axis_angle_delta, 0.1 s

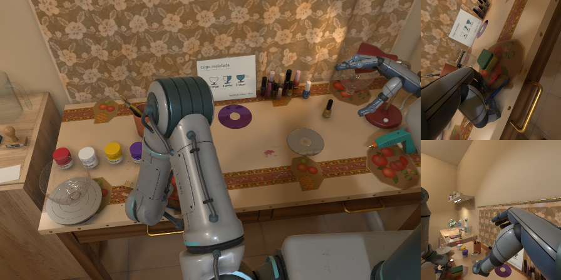R 509 -107 1118, -9 86 -50, 70 41 58, 93, tips 15 -10 122, 21 103 119, 4 105 123, -13 105 119, -28 101 98. L 443 368 757, 10 24 -97, -94 34 -1, 4, tips 17 -31 104, 18 -63 103, 6 -37 87, -8 -31 78, -18 -32 71. Camera -84 227 1654, 65 -1 -76, -4 -100 -2

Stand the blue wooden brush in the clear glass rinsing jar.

right position: 0.1 0.0 0.0
left position: -0.1 0.0 -0.2; rotation: 0.34 0.92 -0.20 0.5; gripper: 0.5; thumb: 0.0 0.0 0.0; index: -0.1 -0.3 0.3; middle: 0.0 0.0 0.0; ring: 0.0 0.0 -0.1; little: 0.1 0.0 0.0
